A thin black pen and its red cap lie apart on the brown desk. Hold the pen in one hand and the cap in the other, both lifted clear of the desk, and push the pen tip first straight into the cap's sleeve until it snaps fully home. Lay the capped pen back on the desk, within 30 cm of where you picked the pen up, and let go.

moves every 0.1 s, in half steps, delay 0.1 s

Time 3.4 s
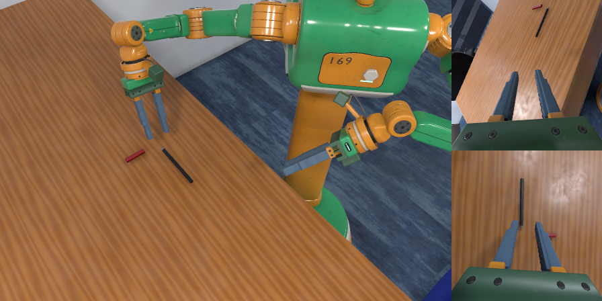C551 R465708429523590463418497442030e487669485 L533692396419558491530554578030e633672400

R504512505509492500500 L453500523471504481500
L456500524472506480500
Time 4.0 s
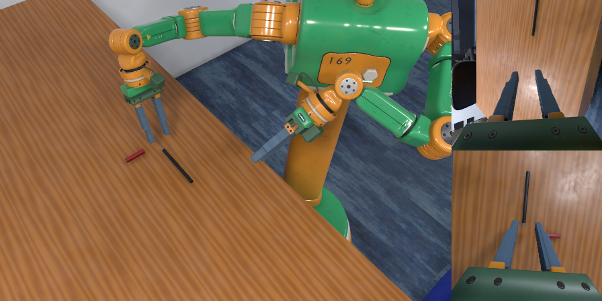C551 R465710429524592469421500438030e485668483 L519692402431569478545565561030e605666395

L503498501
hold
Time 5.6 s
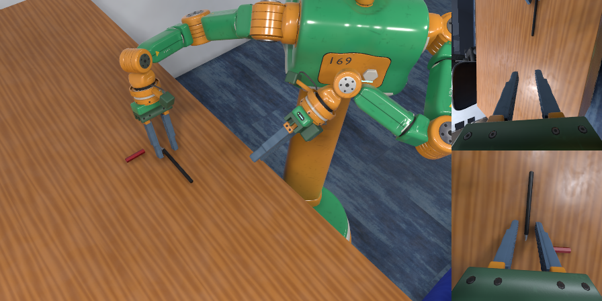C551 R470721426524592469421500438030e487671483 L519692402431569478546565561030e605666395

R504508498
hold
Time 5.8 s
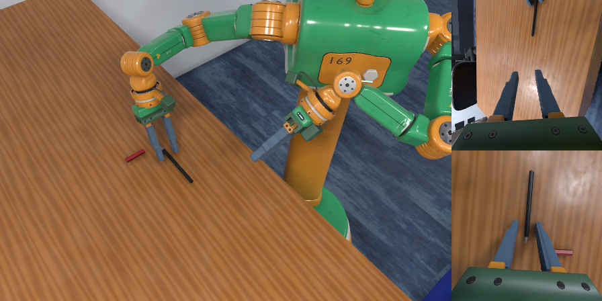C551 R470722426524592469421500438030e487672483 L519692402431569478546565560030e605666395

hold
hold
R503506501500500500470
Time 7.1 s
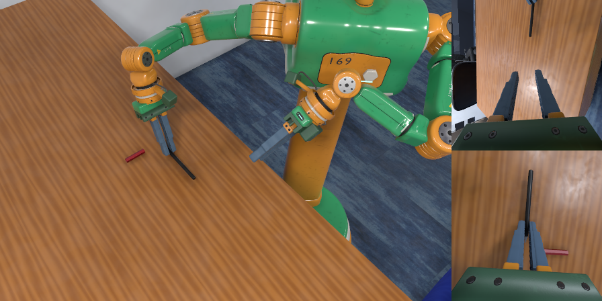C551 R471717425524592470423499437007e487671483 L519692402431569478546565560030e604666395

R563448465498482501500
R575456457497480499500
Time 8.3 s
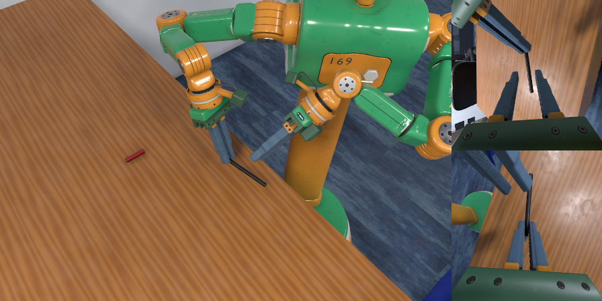C551 R505699405530592473440496420007e474661468 L519692402431569478546565561030e604666395

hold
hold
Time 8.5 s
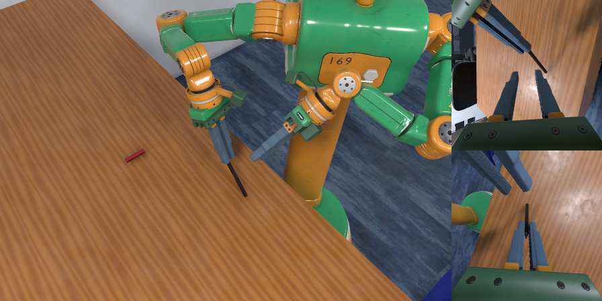C551 R505699405530591473440496420007e474661468 L519692402431569478546565560030e604666395

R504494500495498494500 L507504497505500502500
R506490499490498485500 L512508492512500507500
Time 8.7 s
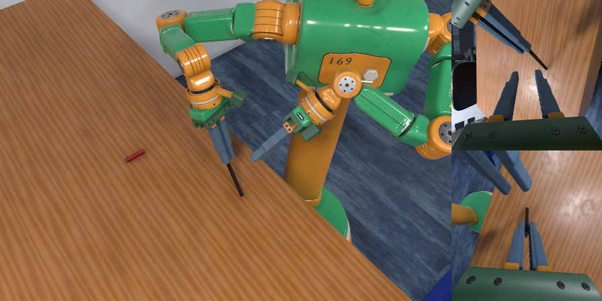C551 R505699405530592473440496420007e474661468 L519692402431569478546565561030e604666395

R509490496487498477500 L515510490520498508500
R511492495484498472500 L519514489524498508500
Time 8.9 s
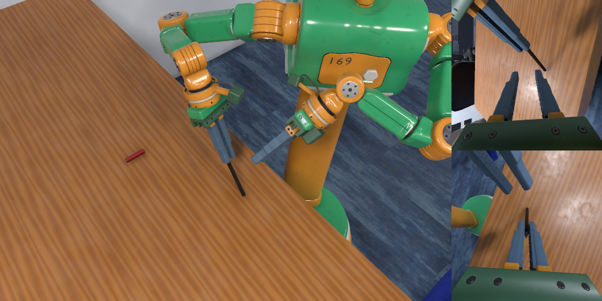C551 R506698405536589470441497420007e476663469 L520693401430568481544563563030e608667395

R513496494485498469500 L520516486527500509500
R514500493485498469500 L520516486529500510500
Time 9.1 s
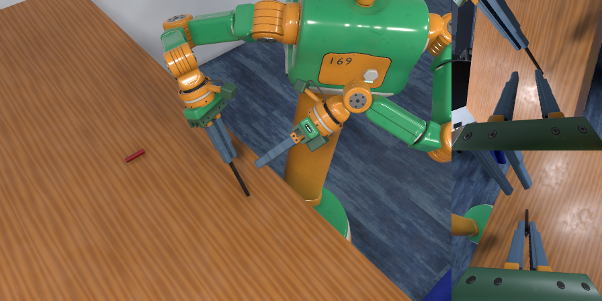C551 R507697404545582466441499419007e478667472 L522694400428568487542558569030e612669396

R515504490483498470500 L520516486529498508500
R514506491482498468500 L520514486526498507500
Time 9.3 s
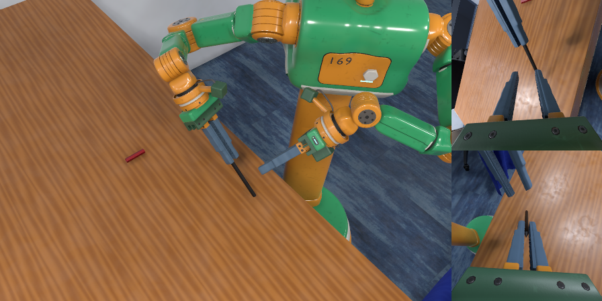C551 R508697404553576463441501419007e481671474 L523695399426567492541554574030e617671396

R514510491482498468500 L517510489521500506500
R514512491484498472500 L512508492517500503500
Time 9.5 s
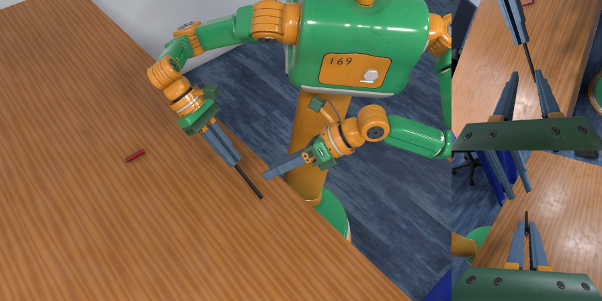C551 R509698402564564458443503418007e484674475 L526697396423564501538545581030e621672397

R513510494487498477500 L507504497510498502500
R509508496490498480500
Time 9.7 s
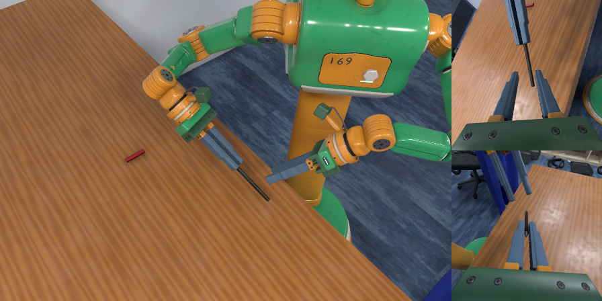C551 R511700401571553454444505417007e486677475 L527698395422563505538540584030e623672398

R506504499495500489500
hold
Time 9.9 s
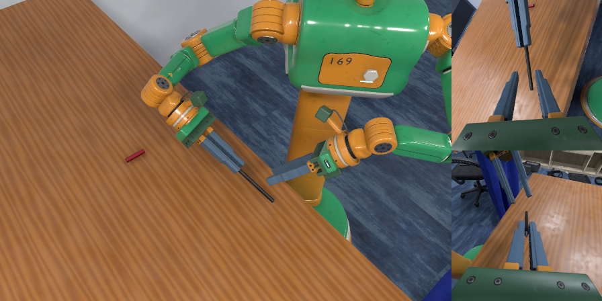C551 R512701400576545453445506417007e488680474 L527698395422562505537539585030e623673398

hold
L503500501
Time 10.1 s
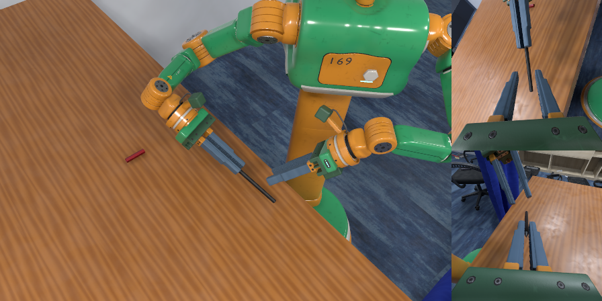C551 R512701400576544452444506417007e488680475 L527698395422562505537539584030e623673398

L500502500
L490514503502500504500
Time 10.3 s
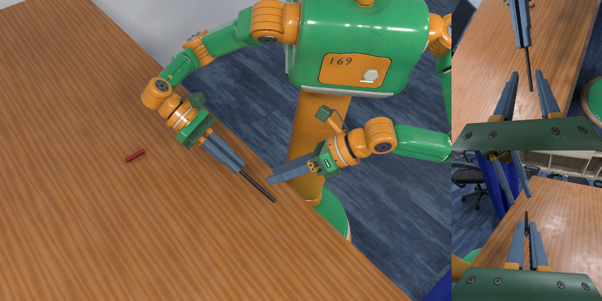C551 R512701400576544452444506417007e488680475 L527698395422562505537539584030e623673398

L479524508504500509500
L471530510504500509500
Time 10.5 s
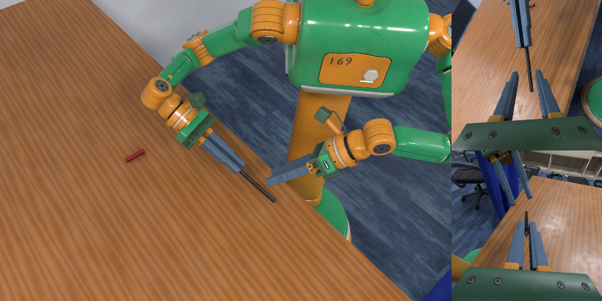C551 R512701400576545452444506417007e488680475 L526700395421562505536539585030e623674398

L470528508503500507500
L474522506503500505500
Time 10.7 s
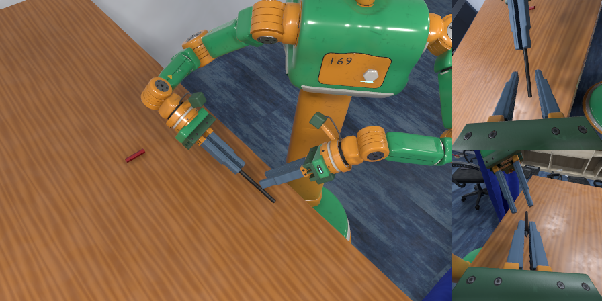C551 R512701400576545452444506417007e488680475 L523703396419559507535538585030e621676400

L480516505503500505500
L488510503
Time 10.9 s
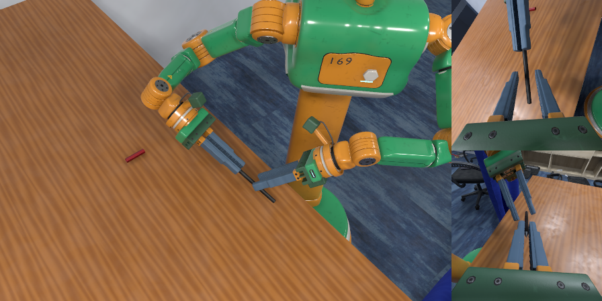C551 R512701400576545452444506417007e488680475 L519705396418557508534538586030e618678401

L492506502501500502500
L496504502
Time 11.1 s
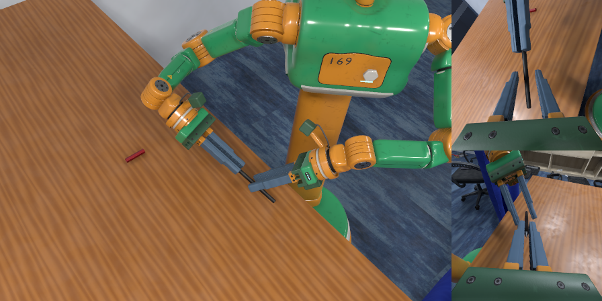C551 R512701400576545452444506417007e488680475 L518707397417556508534538586030e617679402

hold
hold
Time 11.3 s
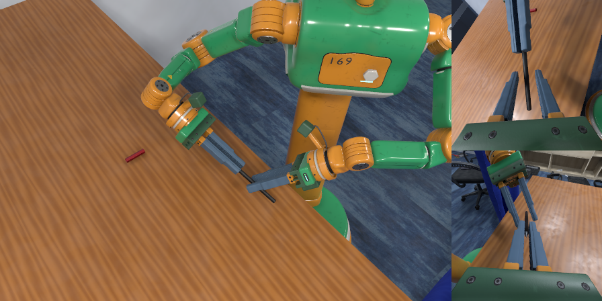C551 R512701400576545452444506417007e488680475 L517707397417555508534538586030e617679402

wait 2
L501498502500500500470
hold
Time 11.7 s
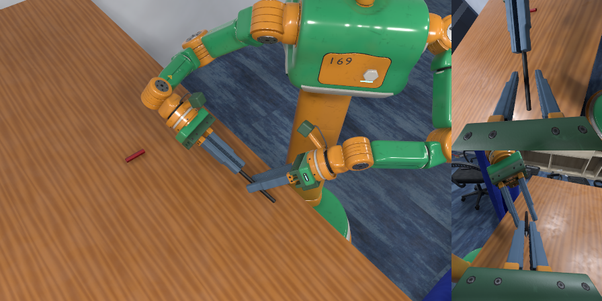C551 R512701400576545452444506417007e488680475 L517707397417555508534538586030e617679402

hold
hold
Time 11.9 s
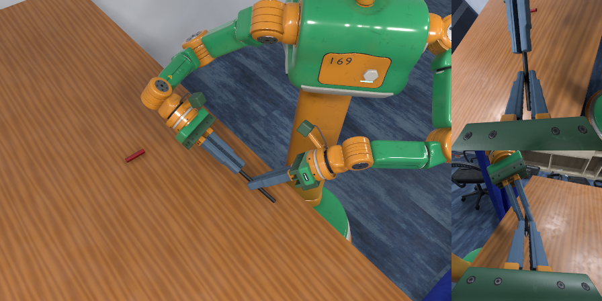C551 R512701400576545453445506417007e488680475 L517707397417555508534538586008e616679402

hold
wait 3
R503500501500500500523
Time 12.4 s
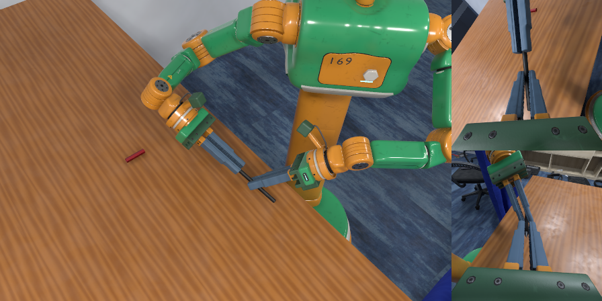C551 R512701400576545453445506417007e488680475 L517707397417555508534538586007e616679402

hold
L503500501
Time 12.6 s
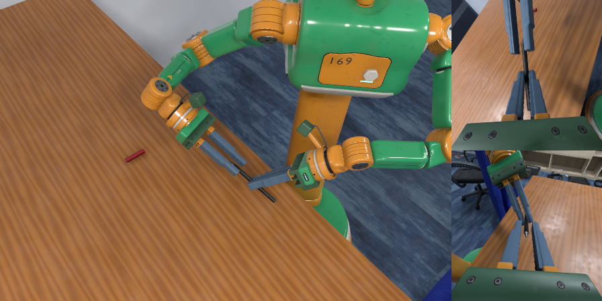C551 R512701400576545453445506417028e488680474 L517707397417556508534538586007e616679402

hold
R491494509
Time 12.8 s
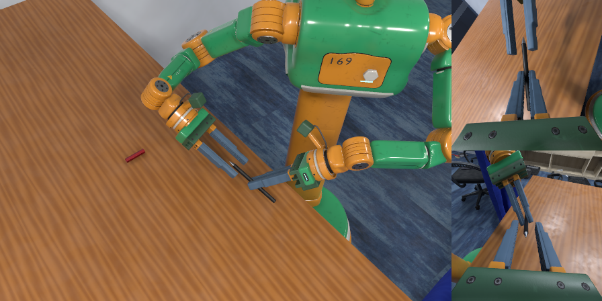C551 R512701400576545453445506417030e488680474 L517707397417555508534538586007e616679402

R472486520
R459486526507506501500
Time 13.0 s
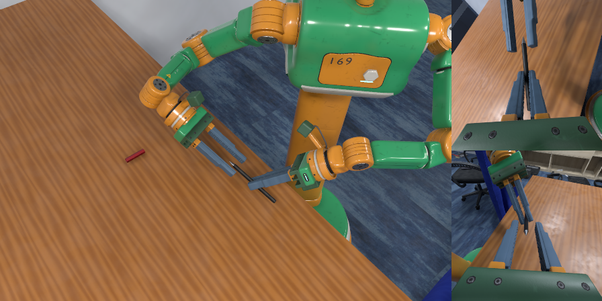C551 R511700401576545453445506417030e488680475 L517707397417555508534538586007e616679402

R456490528518514505500
R458494527525520506500 L502498495496502500500
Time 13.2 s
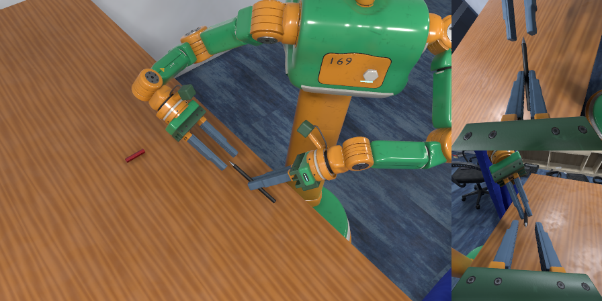C551 R505699404574547452442509419030e487678476 L517707397417555508534538586007e616679402

R459498526528522507500 L501496479487504502500
R460500524526524507500 L500496464479508502500
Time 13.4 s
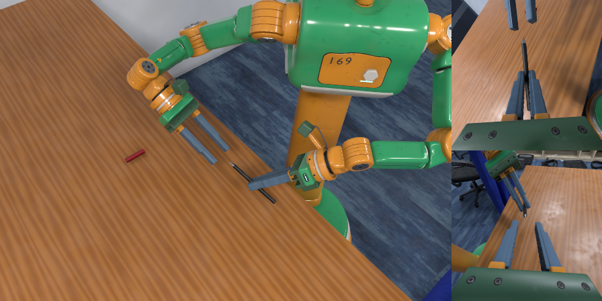C551 R500698407569554451435515425030e486675478 L517707396417556508535540585007e616679401

R460502524525526506500 L501494453473510500500
R462502523525526506500 L501492446468512498500
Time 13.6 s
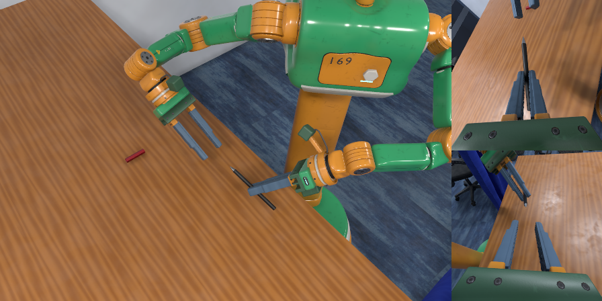C551 R495698410563560450428520433030e486673480 L517707391417556506538547580007e616677400

R463504520525528506500 L499492443466512499500
R465504519523528507500 L501494442466512499500
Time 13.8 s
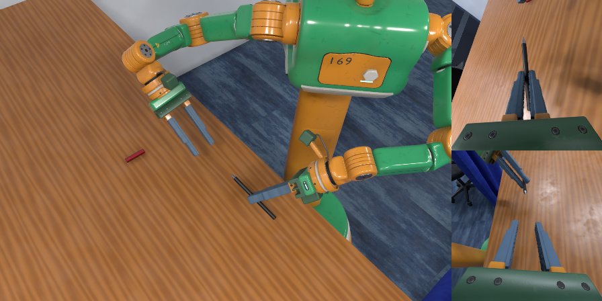C551 R491698412556566450421524443030e486671482 L517706385418557503542556571007e615675399

R466504521521528507500e504496509 L502494444468512498500
R468504520521530506500e505500506 L501494448470510497500
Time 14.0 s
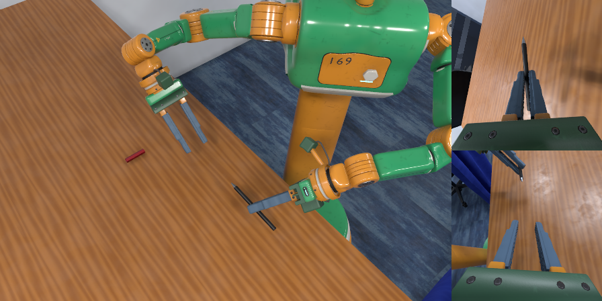C551 R488699413551570451417526451030e486670483 L516705380418558501544562564007e613672397

R467506518519530506500 L500494458474508497500
R467506518519530506500 L500496473484506499500
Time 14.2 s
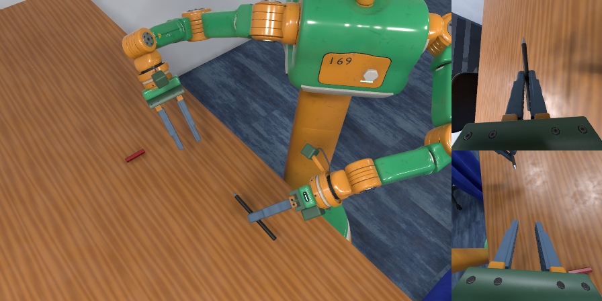C551 R483700416542576451410528466030e487670484 L516705373419559497548570553007e612670396

R469506519519530506500 L502498490493502499500
R469506519517532507500e505506502
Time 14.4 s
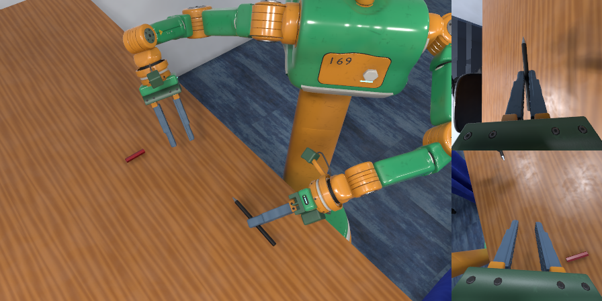C551 R480700417536580452407528476030e487669485 L516704370419559496550572549007e610669396

R468506518515532508500e506512499
R470508517512532507500 L503500501
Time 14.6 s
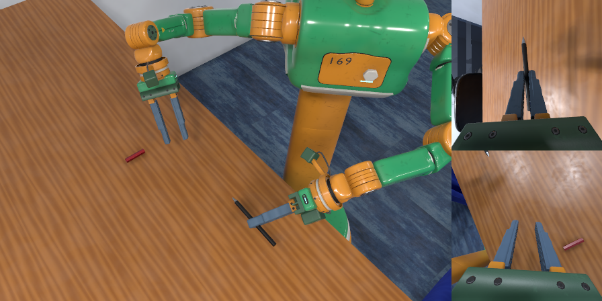C551 R475701420526585454404526492030e487669486 L516704370419559495550572548007e610669396

R470508517512534507500
R470508517512534507500
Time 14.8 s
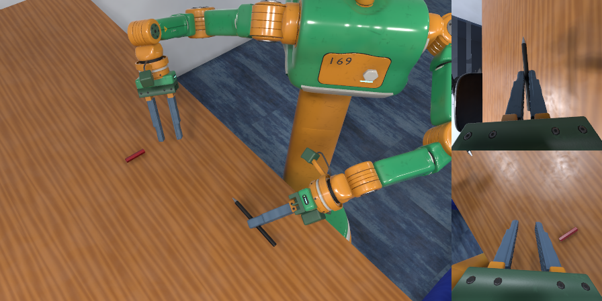C551 R472702421519587455403523505030e488670486 L516704370419559495550572548007e610669396

R470508517511534508500
R470508517509534509500
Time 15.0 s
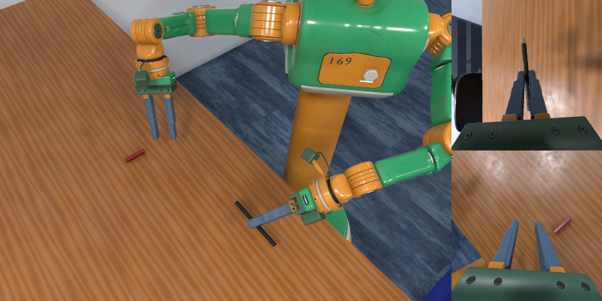C551 R468703423510590457404520519030e489669487 L516704370419559495550572548007e610669396

R472508516509534509500
R471508514507534510500e506514495
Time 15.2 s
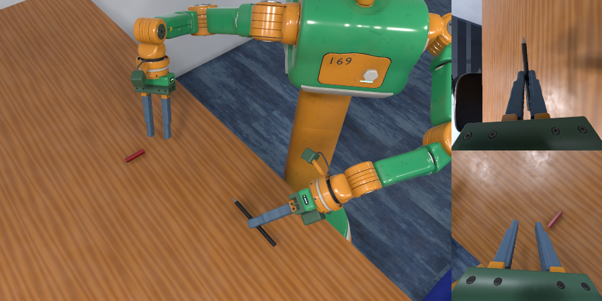C551 R466704424504591459406517529030e490669488 L516704370419559495550572548007e610669396

R473510513507534510500e507520492
R473510513505534511500e507514497
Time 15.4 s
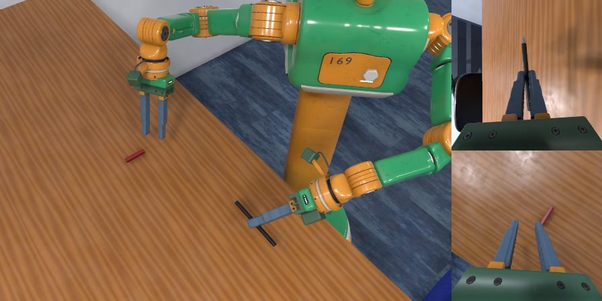C551 R462705426493592462411512544030e490670488 L516704370420559495550572548007e610669396

R475510512503534512500
R477512511503534510500
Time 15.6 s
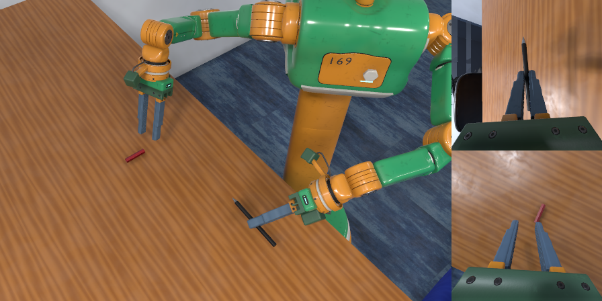C551 R458706427485593465417508556030e491672487 L516705370420559495550572548007e610669396

R478514509503534510500
R480514505501530511500
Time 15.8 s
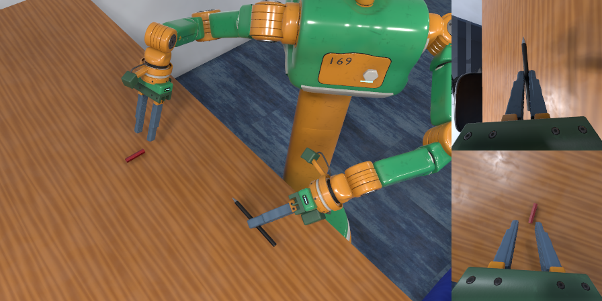C551 R456708428477592469425504566030e492673488 L516704370419559495550572548007e610669396

R486514503500524509500
R494510501499516507500
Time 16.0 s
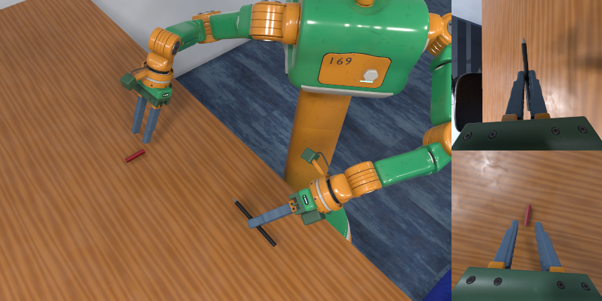C551 R454709428471591472432501574030e493674487 L516704370420559495550572548007e610669396

hold
hold
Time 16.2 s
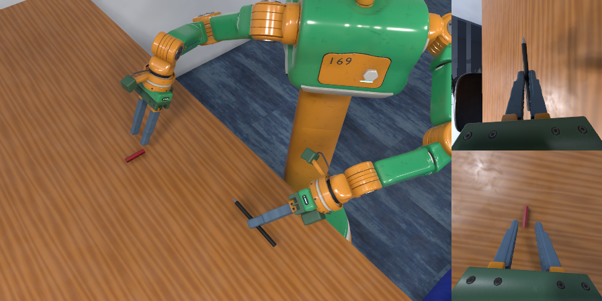C551 R453710428467591473436500577030e493675487 L516704370420559495550572548007e610669396

R502498504500500500500
hold
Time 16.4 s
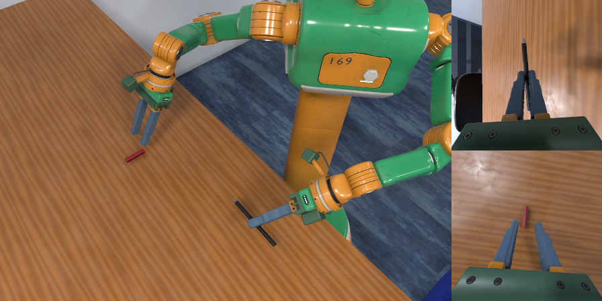C551 R453710428467590473436500577030e493675487 L516704370419559495550572548007e610669396

R500508500
R500526496
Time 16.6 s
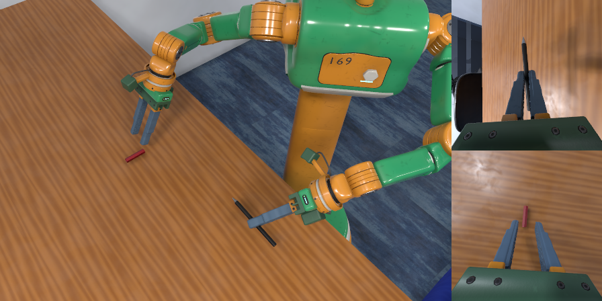C551 R453711428467591473436500577030e493675487 L516704370419559495550572548007e610669396

R499538494
R494540492500502500500
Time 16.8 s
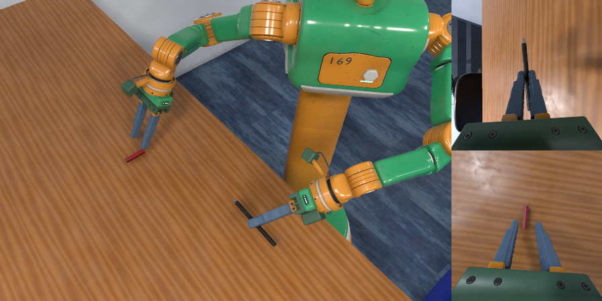C551 R453714428467591473436500577030e494675487 L516704370420559495550572548007e610669396

R492536493
R495528494
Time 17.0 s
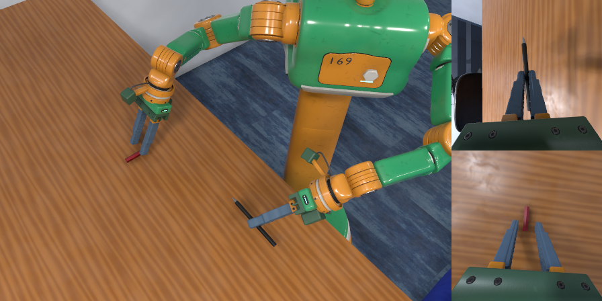C551 R452719427467591473437500578030e494677486 L516704370420559495550572548007e610669396

R498518496500500500500
R499510498
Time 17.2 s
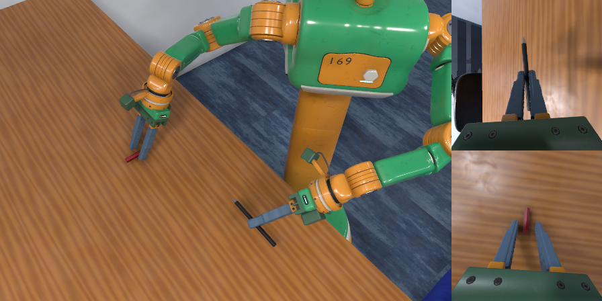C551 R451722426467591474437500578030e495677486 L516704370420559495550572548007e610669396

R500506500
hold
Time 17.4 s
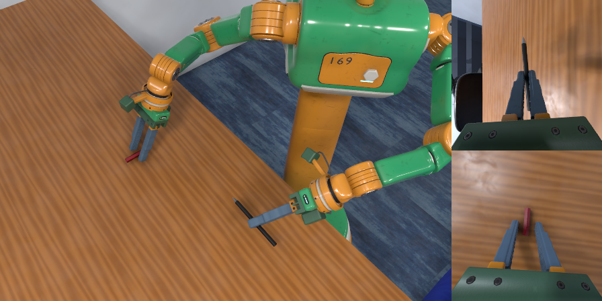C551 R451722426467591473437500578030e494678485 L516704370419559495550572548007e610669396

hold
R498504501500500500470
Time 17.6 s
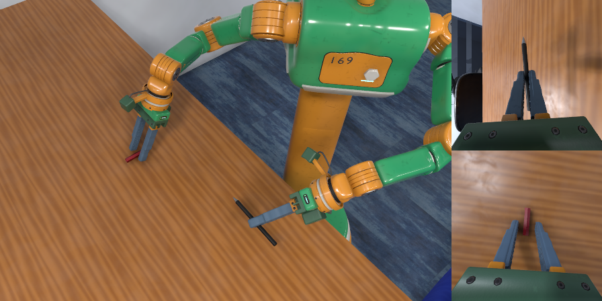C551 R451722426467591473437500578030e494678485 L516704370419559495550572548007e610669396

hold
hold
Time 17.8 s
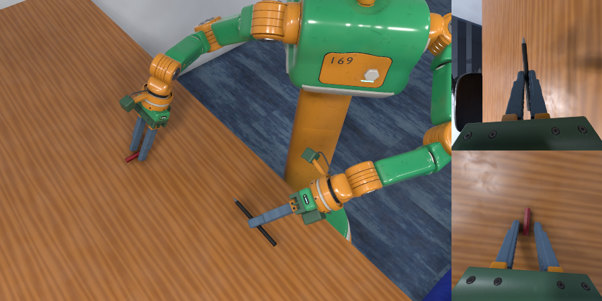C551 R451722426467591473437500578016e494678485 L516704370419559495550572548007e610669396

R498504501
hold
